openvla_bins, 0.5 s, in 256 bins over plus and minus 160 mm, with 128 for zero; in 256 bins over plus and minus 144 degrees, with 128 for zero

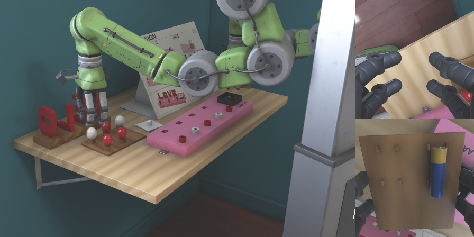R 212 -142 1941, -4 92 39, -10 39 -92, 95, tips 18 -56 147, 18 54 147, -18 55 147, -18 -56 147. L -231 -1 1380, -4 92 40, -46 -37 81, 30, tips 18 23 147, 18 -23 147, -18 -23 147, -18 23 147. Base. Camera 732, 4 -92 -40

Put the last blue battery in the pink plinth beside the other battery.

147 114 158 127 159 141 161 128 128 128 128 128 128 128 128 128 128 128 128 128 128 128 128 128 128 61 128 128 128 128 128 128 128 128 128 128 128 128 128 128 128
